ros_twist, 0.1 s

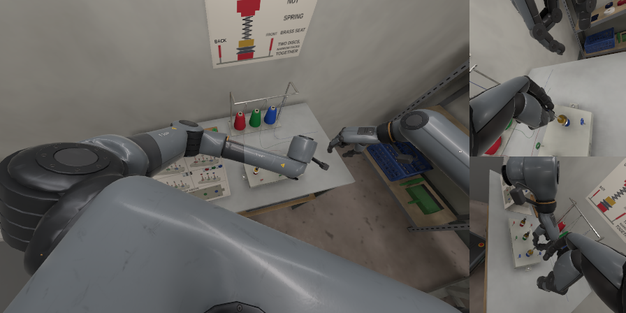R 531 -229 222, -1 0 -100, 15 99 -1, 21, tips 17 20 123, 26 72 125, 6 44 75, -13 40 67. L 519 -110 131, 0 -1 -100, -99 16 -1, 2, tips 17 -39 123, 24 -58 124, 6 -58 124, -14 -43 56. Base. Head 22 62. Camera 110 24 741, 44 17 -88, 37 -93 0

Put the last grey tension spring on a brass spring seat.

right_twist: {linear: {x: 0.000, y: 0.000, z: 0.000}, angular: {x: 0.00, y: 0.00, z: 0.00}}
right_gripper: {position: 0.021}
right_thumb: {thumb_x: 0.000, thumb_y: 0.000, thumb_z: 0.000}
right_index: {index_x: 0.000, index_y: 0.000, index_z: 0.000}
right_middle: {middle_x: 0.000, middle_y: 0.000, middle_z: 0.000}
right_ring: {ring_x: 0.000, ring_y: 0.000, ring_z: 0.000}
left_twist: {linear: {x: -0.004, y: 0.002, z: -0.017}, angular: {x: 0.00, y: 0.00, z: 0.00}}
left_gripper: {position: 0.000}
left_thumb: {thumb_x: 0.000, thumb_y: 0.000, thumb_z: 0.000}
left_index: {index_x: 0.000, index_y: 0.000, index_z: 0.000}
left_middle: {middle_x: 0.000, middle_y: 0.000, middle_z: 0.000}
left_ring: {ring_x: 0.000, ring_y: 0.000, ring_z: 0.000}
cmd_vel: {linear: {x: 0.000, y: 0.000}, angular: {z: 0.00}}
head: {pan: 0.00, tilt: 0.00}
